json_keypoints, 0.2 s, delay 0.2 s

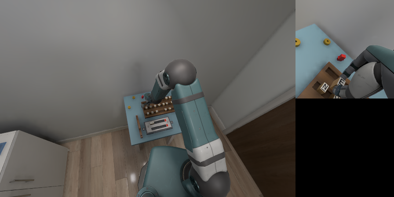R 488 315 93, -6 1 -100, 85 52 -5, 4, tips 15 32 124, 16 59 126, 7 44 69. Base. Head 14 56. Camera 9 191 899, 54 14 -83, 25 -97 0
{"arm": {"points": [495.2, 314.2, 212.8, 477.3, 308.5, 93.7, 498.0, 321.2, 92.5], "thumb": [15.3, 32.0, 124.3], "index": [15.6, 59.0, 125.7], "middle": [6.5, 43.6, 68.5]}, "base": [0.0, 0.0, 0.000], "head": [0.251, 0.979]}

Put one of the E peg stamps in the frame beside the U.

{"arm": {"points": [404.5, 242.5, 212.4, 389.8, 235.9, 93.1, 406.7, 246.5, 92.1], "thumb": [17.2, 50.3, 118.6], "index": [18.6, 41.1, 118.7], "middle": [6.6, 43.7, 64.1]}}
